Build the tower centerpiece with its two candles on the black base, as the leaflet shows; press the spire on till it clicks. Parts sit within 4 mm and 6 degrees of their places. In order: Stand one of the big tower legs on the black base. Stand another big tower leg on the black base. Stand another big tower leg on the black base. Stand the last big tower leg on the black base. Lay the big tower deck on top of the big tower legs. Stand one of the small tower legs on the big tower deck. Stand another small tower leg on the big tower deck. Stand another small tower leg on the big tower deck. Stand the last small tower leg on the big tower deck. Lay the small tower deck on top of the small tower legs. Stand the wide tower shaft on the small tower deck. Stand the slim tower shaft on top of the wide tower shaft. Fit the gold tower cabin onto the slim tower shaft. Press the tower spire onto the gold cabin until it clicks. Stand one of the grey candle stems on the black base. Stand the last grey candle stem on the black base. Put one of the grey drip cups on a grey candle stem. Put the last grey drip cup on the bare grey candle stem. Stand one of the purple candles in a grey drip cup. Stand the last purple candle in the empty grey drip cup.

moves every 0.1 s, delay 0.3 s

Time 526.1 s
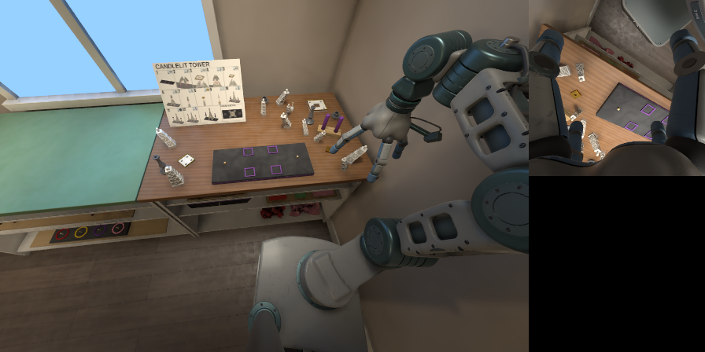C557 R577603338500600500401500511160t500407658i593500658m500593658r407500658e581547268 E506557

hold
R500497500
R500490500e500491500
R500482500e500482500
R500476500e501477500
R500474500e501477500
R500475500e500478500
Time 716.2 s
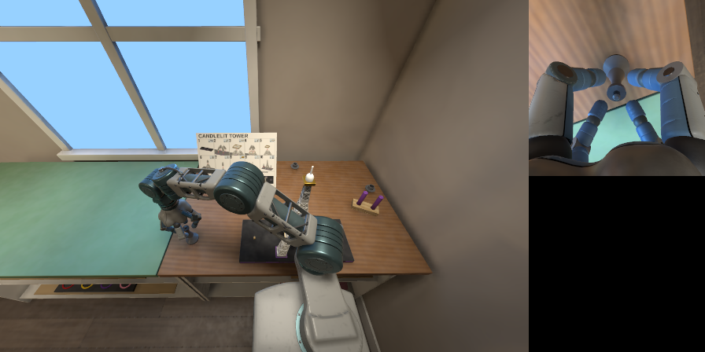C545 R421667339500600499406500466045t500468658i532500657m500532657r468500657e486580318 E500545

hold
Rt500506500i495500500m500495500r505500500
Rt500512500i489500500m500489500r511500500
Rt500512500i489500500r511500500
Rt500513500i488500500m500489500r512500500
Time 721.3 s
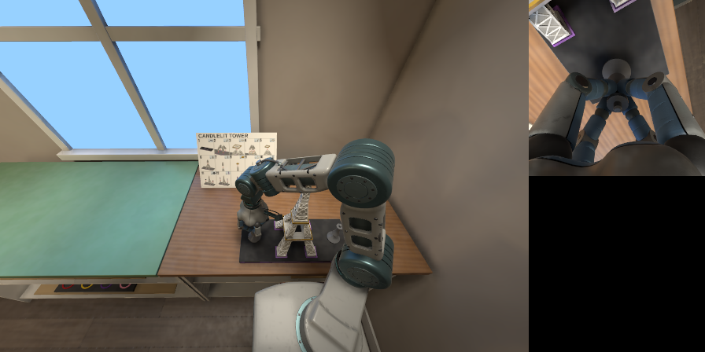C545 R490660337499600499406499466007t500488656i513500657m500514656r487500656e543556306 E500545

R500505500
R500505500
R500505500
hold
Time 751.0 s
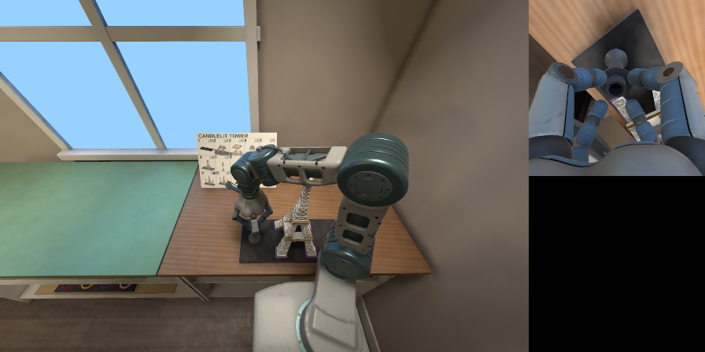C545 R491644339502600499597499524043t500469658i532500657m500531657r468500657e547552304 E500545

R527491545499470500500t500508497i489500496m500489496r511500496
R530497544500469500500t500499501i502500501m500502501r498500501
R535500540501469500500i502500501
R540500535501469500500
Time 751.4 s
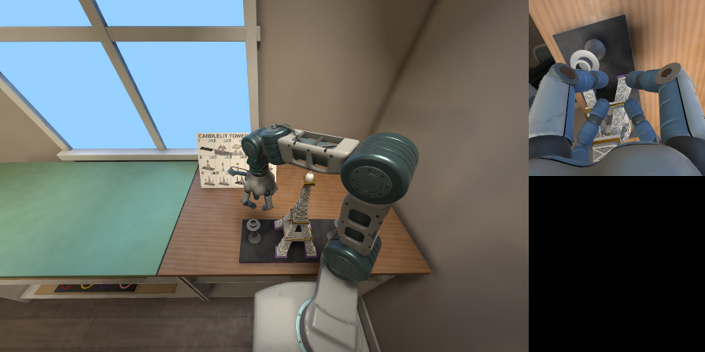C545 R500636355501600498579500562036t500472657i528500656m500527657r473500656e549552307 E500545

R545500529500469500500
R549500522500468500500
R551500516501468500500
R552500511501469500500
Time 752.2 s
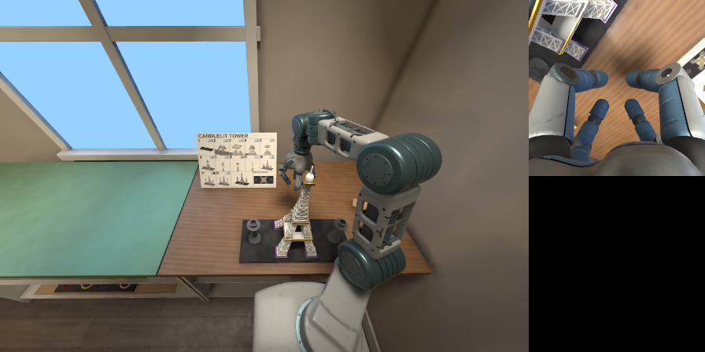C545 R542635376500600499492501600039t500471658i529500657m500529657r471500657e562554310 E500545

R554500503500469499500
R554500504500469499500
R553500504500469500500
R554500504500469500500
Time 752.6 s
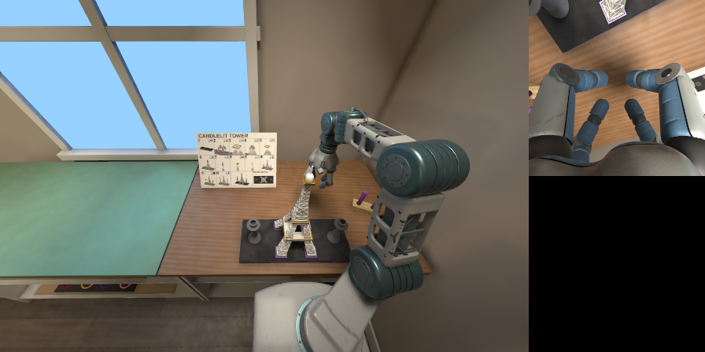C545 R562635378500600499454501589039t500471658i529500657m500529657r471500657e571555308 E500545

R554500504501469500500
R553501504501469499500
R553504504500469499500
R552508504500469500500
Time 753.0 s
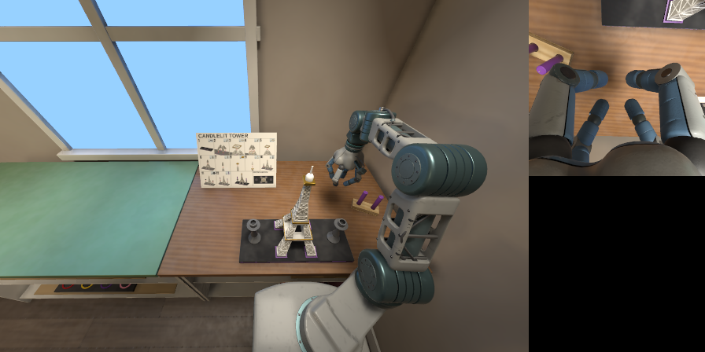C545 R588635380500600500416500554039t500471658i529500657m500529657r471500657e579557309 E500545

R548516504500470500500
R543523503501471499500
R533526503501475499500
R524525502501479499500
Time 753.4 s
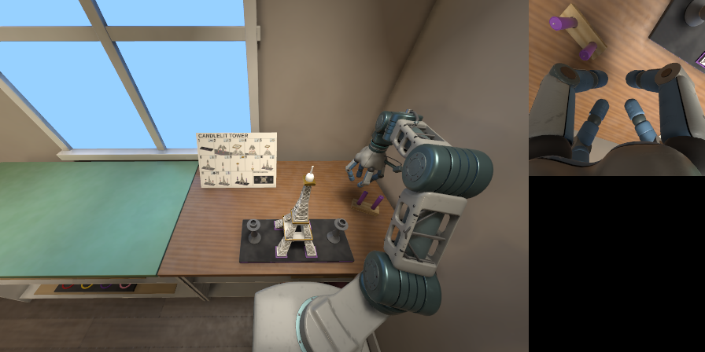C545 R608639381499600499402499517039t500471658i529500657m500529657r471500657e588561313 E500545

R513521501501485499500
R505517500500491500500e506508502
R500510500
hold
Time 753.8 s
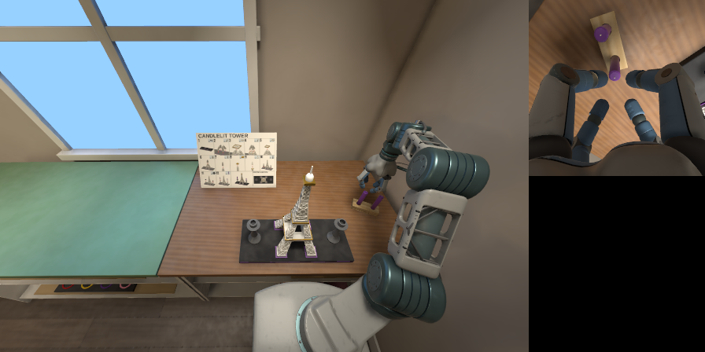C545 R619650382500600500401500484039t500471658i529500657m500529657r471500657e594566316 E500545

hold
hold
R500507501
R500514501
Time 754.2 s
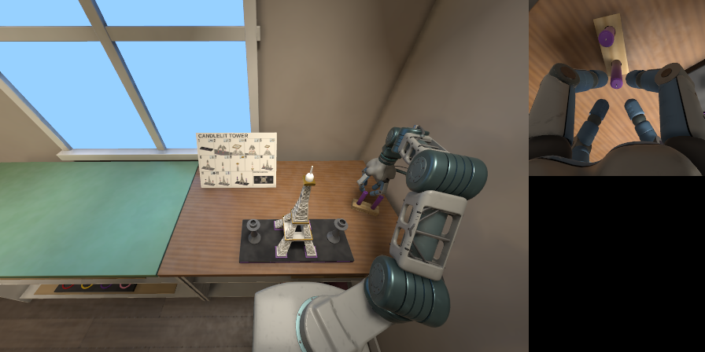C545 R619652382500600500401500483039t500471658i529500657m500529657r471500657e595568317 E500545

R500518500
R500518499
R500515500
R500512500
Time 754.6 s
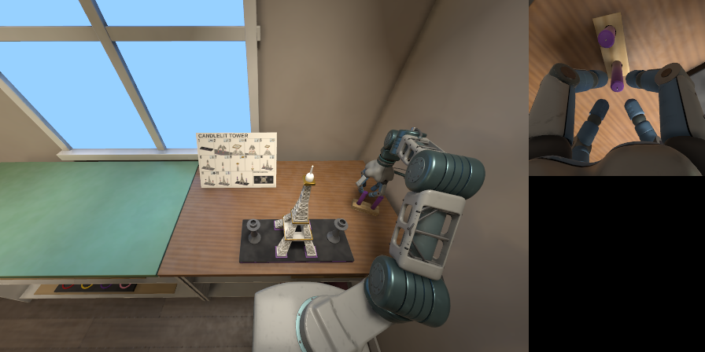C545 R619657382500600500401500483039t500471658i529500657m500529657r471500657e595569318 E500545

R500507500
hold
R500500500
Rt500506500i495500500m500495500r505500500
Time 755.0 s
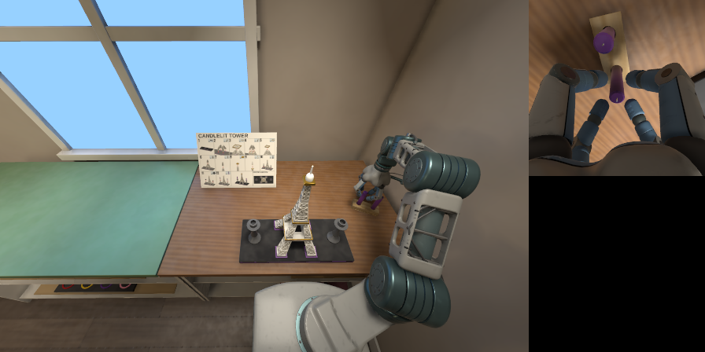C545 R619662382500600500401500483039t500471658i529500657m500529657r471500657e596570319 E500545

Rt500512500i489500500m500488500r511500500
Rt500512500i489500500r511500500
Rt500506500i490500500m500493500r510500500
Rt500504500i496500500m500495500r504500500
Rt500507497i492500497m500491496r508500497
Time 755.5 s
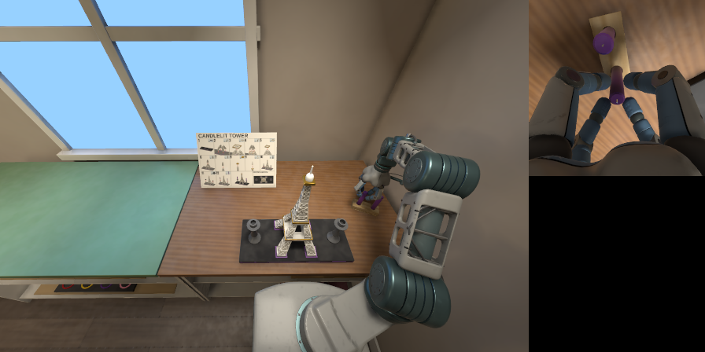C545 R619662382500600500401500483021t500481658i521500657m500521657r479500657e596570319 E500545

R500500500500499500500t500519489i474500484m500472483r526500484
Rt500528481i462500470m500460469r538500471
R500499500t500523485i467500476m500465475r532500477
R500494500t500521487i470500479m500467477r530500479
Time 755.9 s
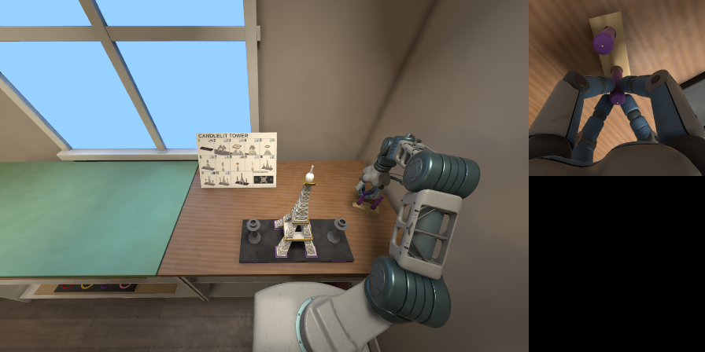C545 R619662382500600500402500482014t500484657i517500657m500518657r483500657e596570319 E500545

R500488500i469500478r531500478
R500482500t500522486i468500477m500466475
R500480500
R500486500
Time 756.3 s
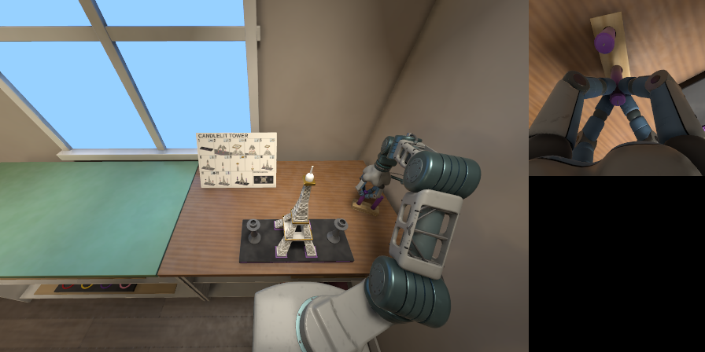C545 R619659382500600500402500482013t500485656i516500656m500517657r484500656e596569319 E500545

Rm500465475r532500477
Ri467500476m500465474r532500476
hold
R499498500500501500500
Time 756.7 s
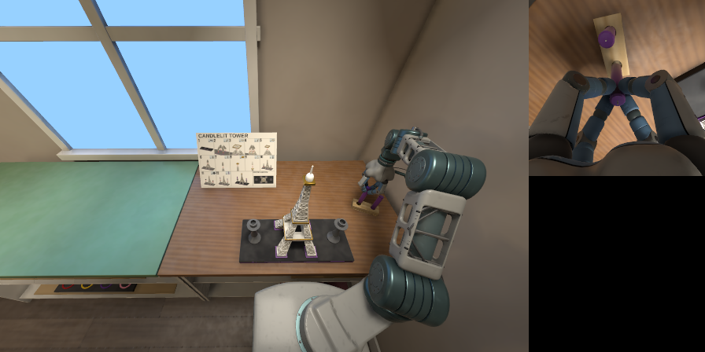C545 R619654382500600500402500482013t500485656i516500656m500517657r484500656e595568317 E500545

R499490499500502500500
R497481497500504500500t500523485i466500475m500464473r533500476
R490475490500507500500
R481473481500510500500
R475471474500512500500t500524485i465500474m500463472r534500475
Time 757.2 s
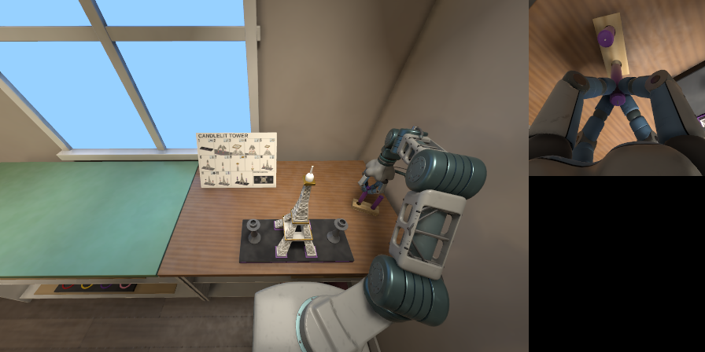C545 R619650381500600500401500485013t500485656i516500656m500517657r484500656e594566316 E500545

R472472471500514501500
R470474469500514501500r534500474
R469475468500514501500
R468475468499514501500
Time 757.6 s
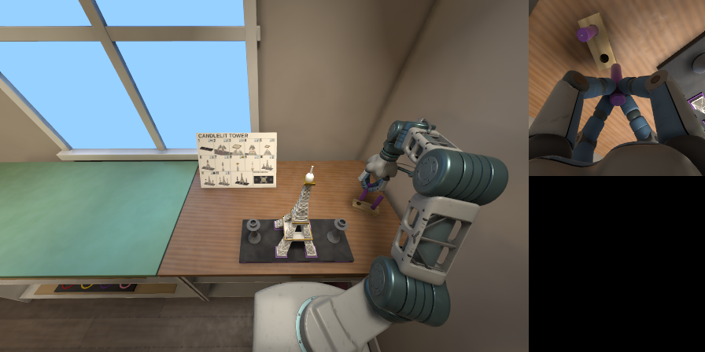C545 R610640373500600501400500500013t500485656i516500656m500517657r484500656e589558304 E500545

R468476468499513502500
R467479468499513502500e493493463
R467481466499514501500e495495463
R468486467499513501500
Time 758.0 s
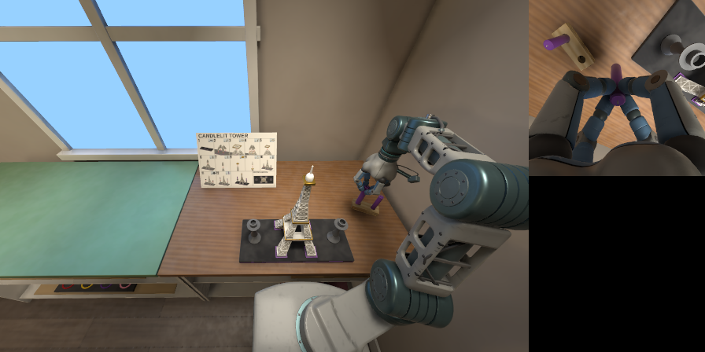C545 R595628358499600501403499523013t500485656i516500656m500517657r484500656e582552287 E500545

R469492469499512502500
R472496473499510502500
R477499477499509501500
R486505485499506501500
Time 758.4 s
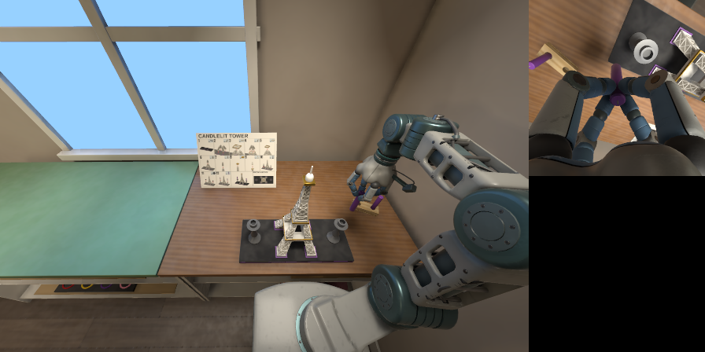C545 R582622344498600502409498541013t500485656i516500656m500517657r484500656e581551271 E500545

R493509493499503501500
R498506498
hold
hold
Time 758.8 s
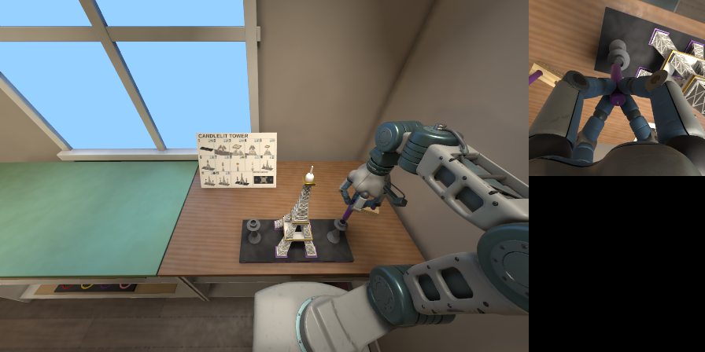C545 R575624337498600501413498550013t500485656i516500656m500517657r484500656e581551265 E500545

R501502501
R501503501
R500504500
R500503500
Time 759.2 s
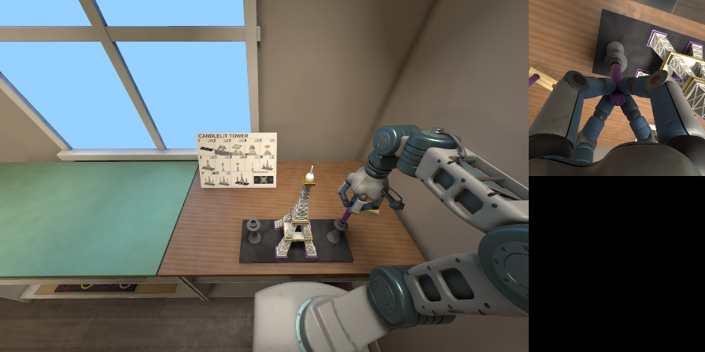C545 R575624337497600501413497550013t500485656i516500656m500517657r484500656e581551265 E500545

R500504500
R500505500t500523485r534501475
R500505500
R500505500
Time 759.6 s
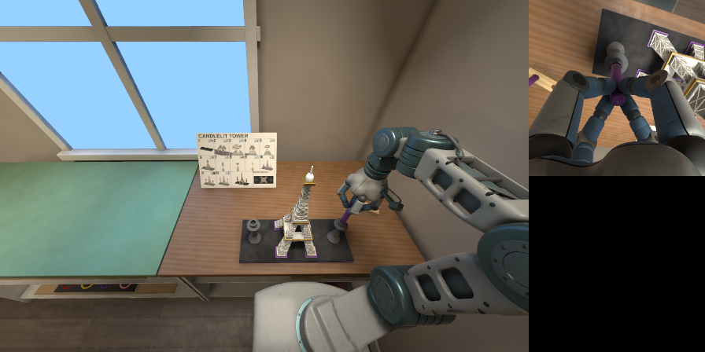C545 R575626337497600501413497550013t500485656i516500656m500517657r484500656e581551265 E500545

R500506500
R500506500i465501473m500462471
R500505500
R500505500
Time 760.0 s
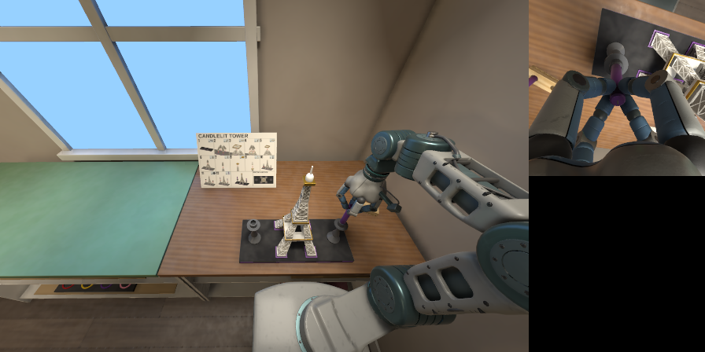C545 R575628337497600501413497550013t500485656i516500656m500517657r484500656e581551266 E500545

hold
Rt500524485i464501472m500462470r535501474
hold
hold
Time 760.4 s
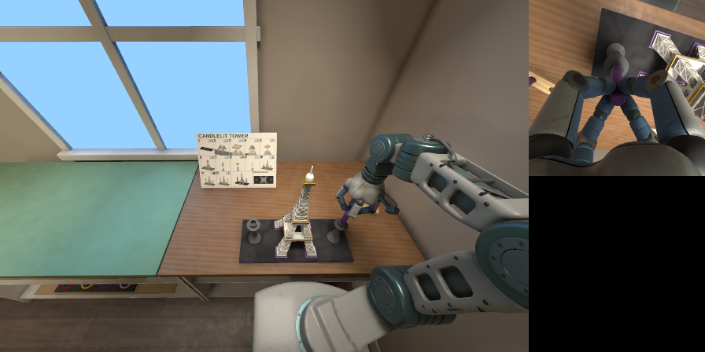C545 R575630337497600501413497550013t500485656i516500656m500517657r484500656e581551266 E500545

Rt500513493i480500488m500478487r519500488
Rt500500499i501500500m500500501r499500500
R500501500t500498500i502500500m500502500r498500500
Rt500496500i504500500m500504500r496500500
Rt500493500i506500500m500506499r493500500
Rt500492501i508500501m500507500r492500501
Ri505500501m500505500r495500501
Rt500498501
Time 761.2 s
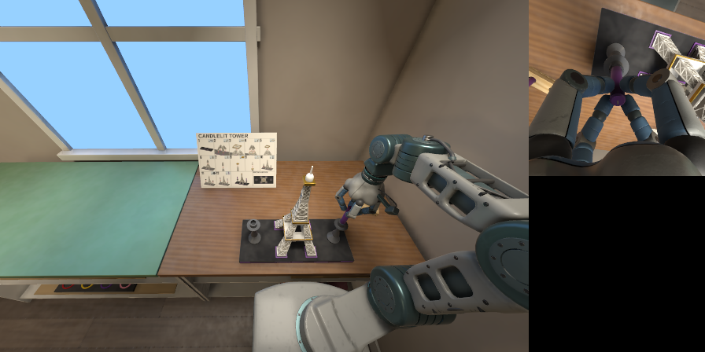C545 R575631337497600501413497550022t500480656i521500657m500521657r480500656e581551266 E500545

R500494500
R500485500
R503477502499503500500t500496500i504500500m500504500r496500500
R508473506499508500500
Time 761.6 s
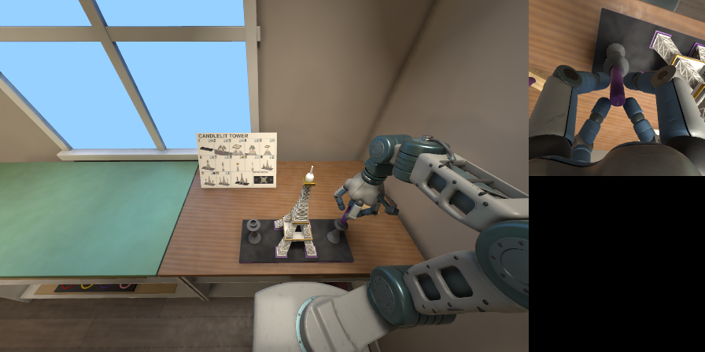C545 R575630337497600501413497550032t500475658i525500657m500526657r475500657e581551266 E500545

R519478513499515500500
R533490521499523500500
R542503527499528500500
R544512528500529499500
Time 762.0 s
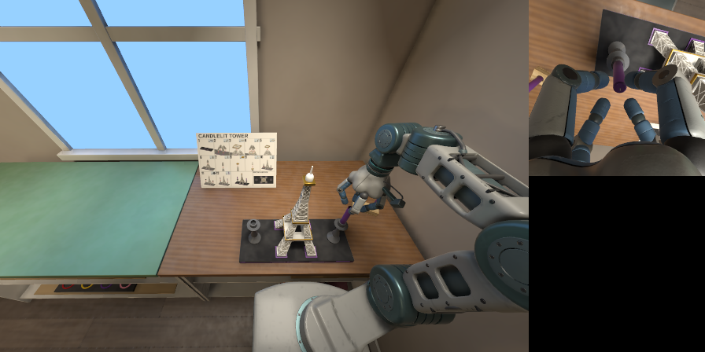C545 R578620339497600501418498557039t500471658i528500657m500529657r472500657e580551268 E500545

R542517527500529499500
R541519527500530499500
R541522527500530499500
R540524526500530498500
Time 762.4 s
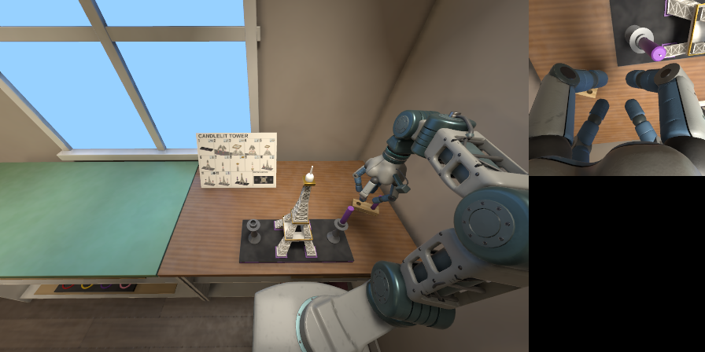C545 R595622350497600500446499584040t500471658i529500657m500530657r471500657e582551282 E500545

R539525525500530498500e518512533
R538527526500529498500
R538527524500529499500
R536527524501528499500
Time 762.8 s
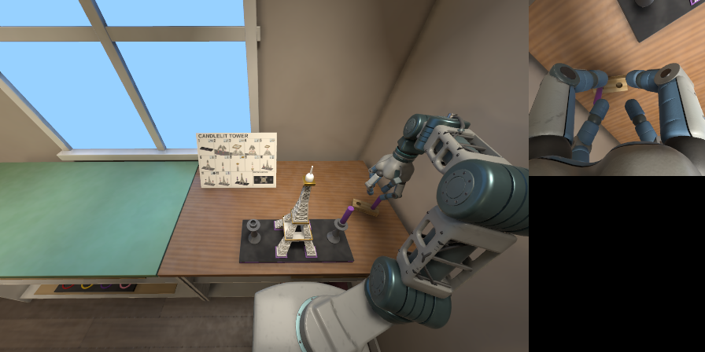C545 R614633362498600499493500600040t500471658i529500657m500530657r471500657e589555297 E500545

R531526521501525498500
R525524516500522498500
R516522512500517499500
R508519506501511499500
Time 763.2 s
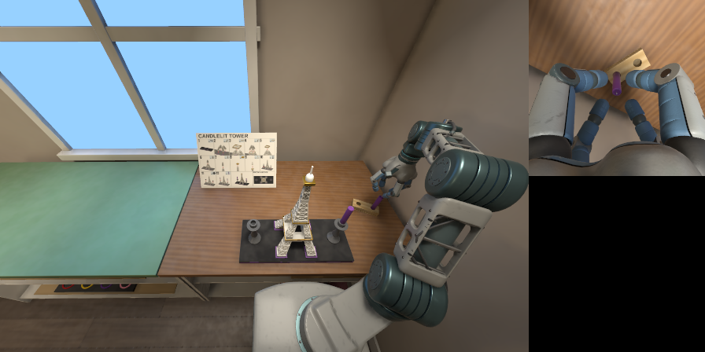C545 R630644372499600499533501594040t500471658i529500657m500530657r471500657e597563310 E500545

R503513502501506499500
hold
hold
hold
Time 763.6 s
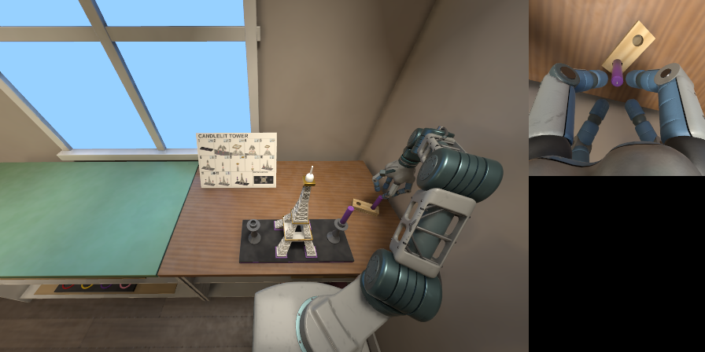C545 R634652375500600499549501587040t500471658i529500657m500530657r471500657e599566315 E500545

hold
R500507500
R500515500
R500519500
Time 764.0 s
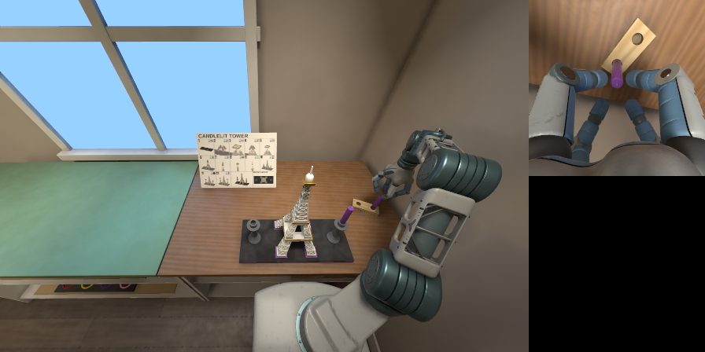C545 R634652375500600500550500586040t500471658i529500657m500530657r471500657e600566315 E500545

R500518500
R500515500
R500512500
R499507500
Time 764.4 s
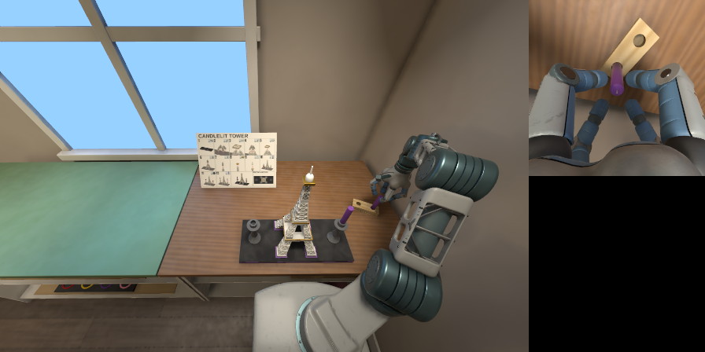C545 R634660375500600500550500586040t500471658i529500657m500530657r471500657e601568317 E500545

hold
hold
Rt500506500i494500500m500495500r506500500
Rt500512500i488500500m500489500r512500500
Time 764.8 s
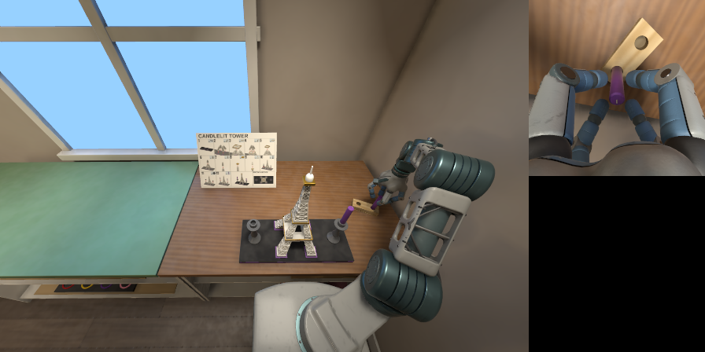C545 R634663375500600500550500586040t500471658i529500657m500530657r471500657e601569318 E500545

Rt500512500i488500500m500489500
Rt500506500i495500500m500490500r505500500
Rt500504500i495500500m500495500r505500500
Rt500505498i493500497m500494497r507500497
Rt500515492i478500488m500481489r521500489
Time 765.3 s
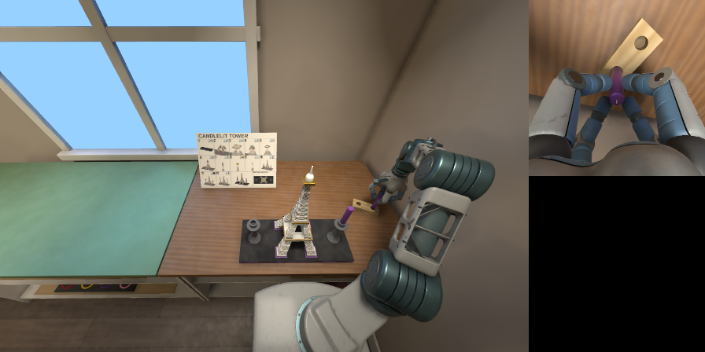C545 R634663375500600500550500586019t500482658i519500658m500520657r481500657e601569318 E500545

Rt500522486i468500478m500469479r532500479
R500499500t500519488i472500481m500472482r528500482
R500494500i473500482
R500488500t500520488i470500480m500471480r529500480
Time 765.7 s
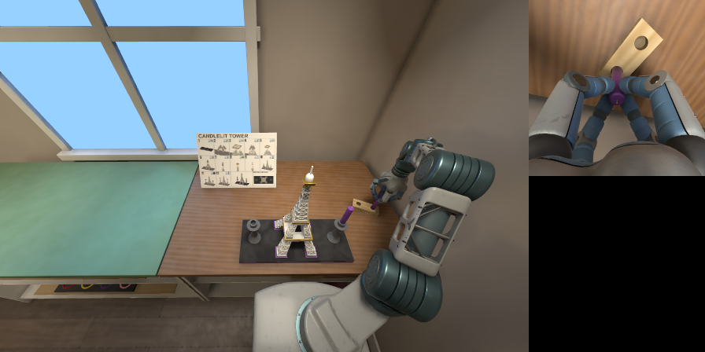C545 R634663375500600500550500586014t500484657i516500657m500517657r483500657e601569318 E500545

R500482500t500521487i468500478m500468478r532500478
R500480500t500522486i467500476m500467476r533500476
R500486500t500523486i466500476m500466476
hold
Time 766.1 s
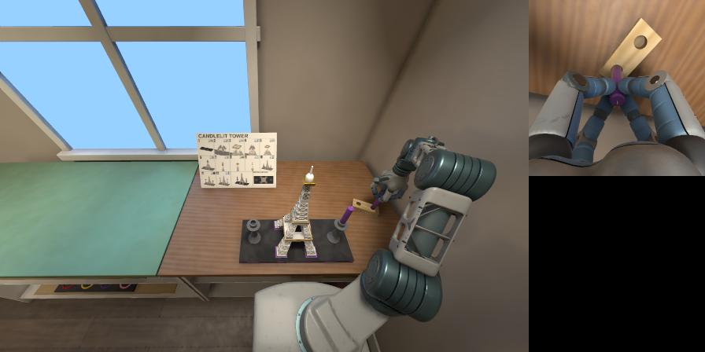C545 R634658375500600500550500586013t500485656i516500657m500517656r484500657e600568317 E500545

Ri466500475r534500475
hold
R500498500
R497490500
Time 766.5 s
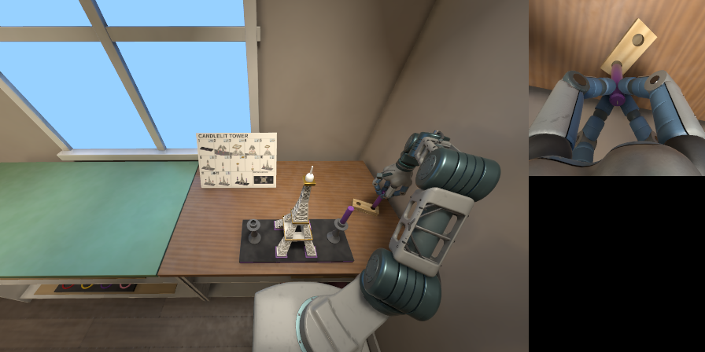C545 R634655375500600500550500586013t500485656i516500657m500517656r484500656e600567316 E500545

R492480501
R479474504
R465473507e483490493
R455474509
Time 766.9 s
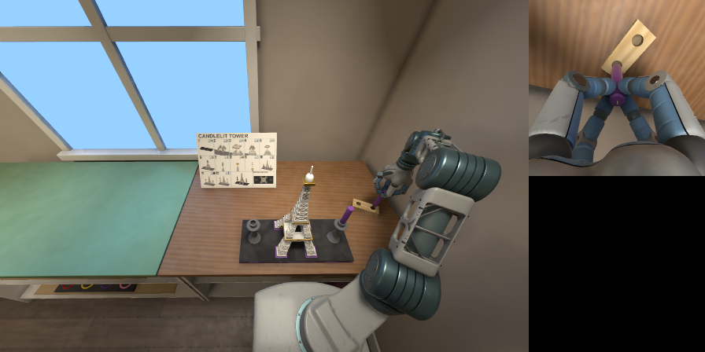C545 R632649375500600500550500586013t500485656i516500657m500517656r484500656e598565315 E500545

R453475508
R451476508
R450477506
R449478503
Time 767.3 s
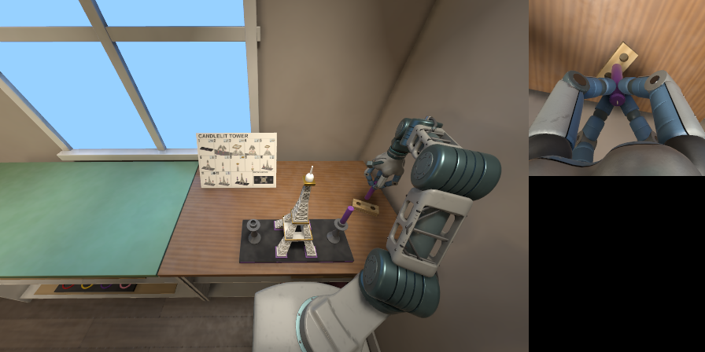C545 R615639379500600500550500586013t500485656i516500657m500517656r484500656e589560313 E500545

R448480500
R448482497
R448484494
R447486491
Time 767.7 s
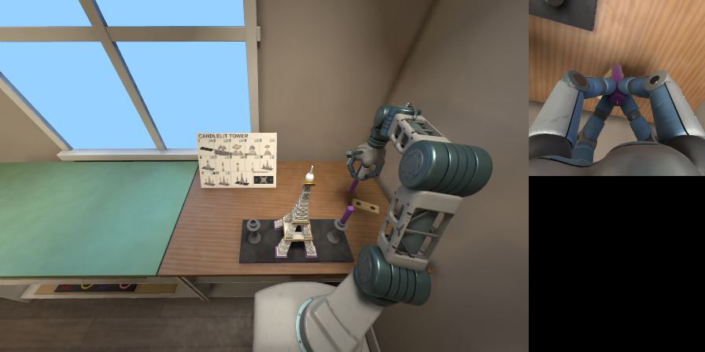C545 R593630380500600500550500586013t500485656i516500657m500517656r484500656e579556310 E500545

R447488488
R448489486
R448489486
R448489486e491498492
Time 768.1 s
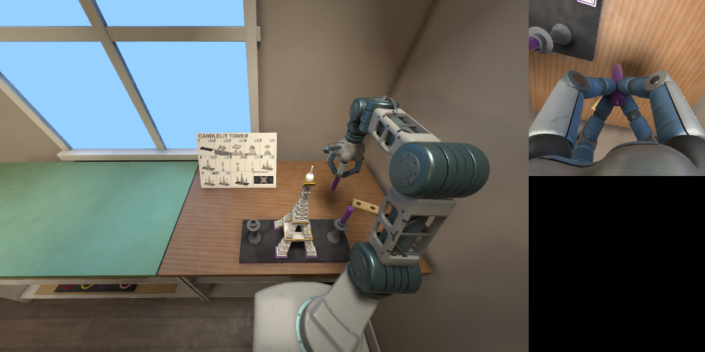C545 R571624376501600500550500586013t500485656i516500657m500517656r484500656e571553304 E500545

R448489486
R449488486
R447489486
R447492483
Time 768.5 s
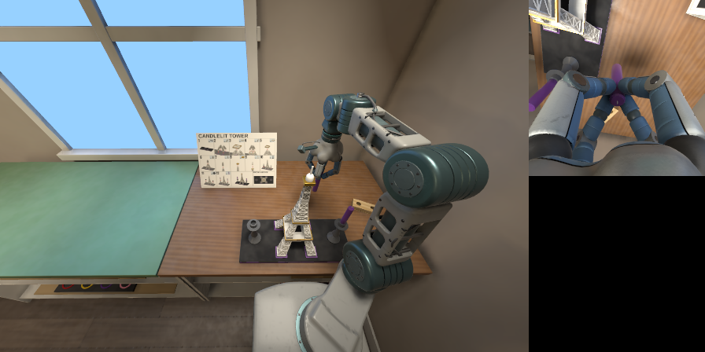C545 R545618369501600500550500586013t500485656i516500657m500517656r484500656e566552300 E500545

R450494480
R451496476
R452499473
R454502470
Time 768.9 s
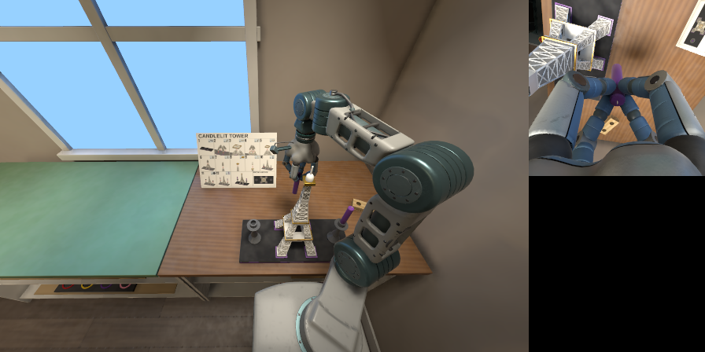C545 R526615363501600500550500586013t500485656i516500657m500517656r484500656e561551300 E500545

R457504468
R458506467
R461508467
R467510472
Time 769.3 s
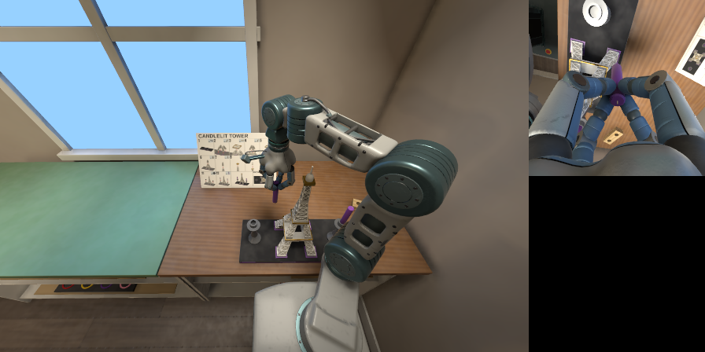C545 R504616348501600500550500586013t500485656i516500657m500517656r484500656e556551299 E500545

R474512478500500501500
R485515487
R494516495
R499510499
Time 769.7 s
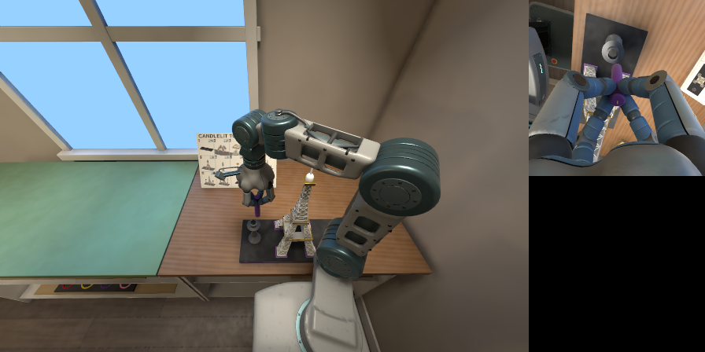C545 R491621337500600501550499586013t500485656i516500657m500517656r484500656e552551299 E500545

hold
hold
hold
hold
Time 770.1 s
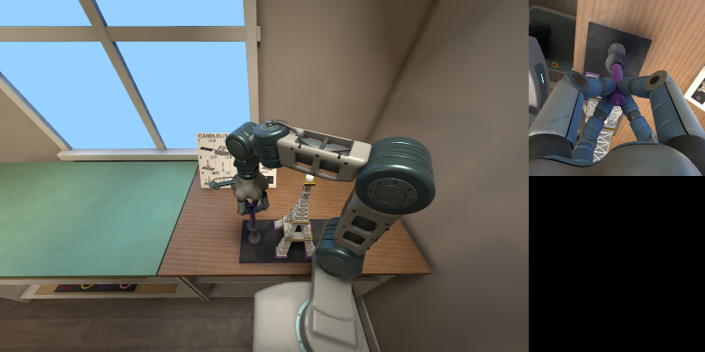C545 R490624336500600500550500586013t500485656i516500656m500517656r484500656e552551300 E500545

R500501500501500499500t500522487i467500476m500466475
hold
R500502500
R500503500
R500504500
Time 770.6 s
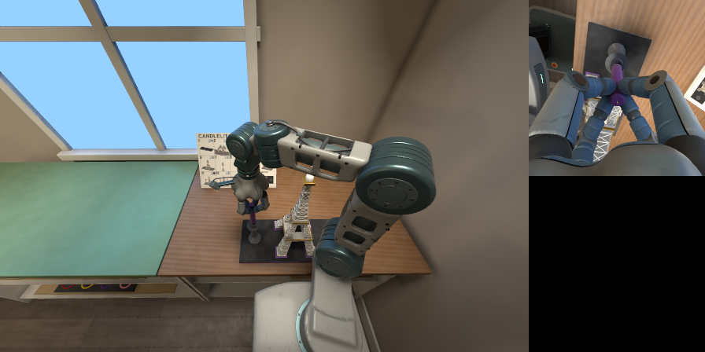C545 R490625336501600501550499586013t500485656i516500657m500517656r484500656e551551300 E500545

R500505500
R501506500
R500506500
R500505500
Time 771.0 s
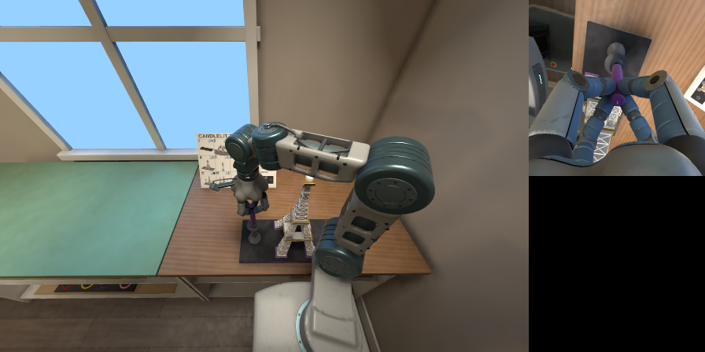C545 R490626336501600501550499586013t500485656i516500657m500517656r484500656e551551300 E500545

R500505500
R500505500
R500505500
R500503500
